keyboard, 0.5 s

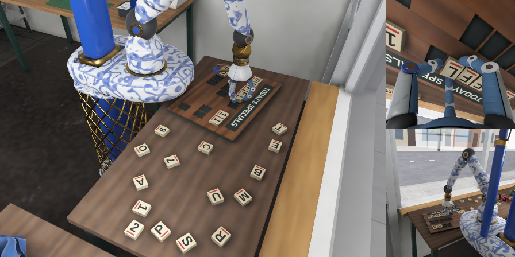R 182 743 962, 1 99 -10, 59 7 80, 41, tips 0 -26 145, 26 13 146, -28 12 146. Base. Camera 777, 0 69 72, 100 0 0

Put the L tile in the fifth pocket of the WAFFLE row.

> d1 f5 s3 i6 j1 z17 thumb 0 -13 2 index 13 7 2 middle -12 7 3
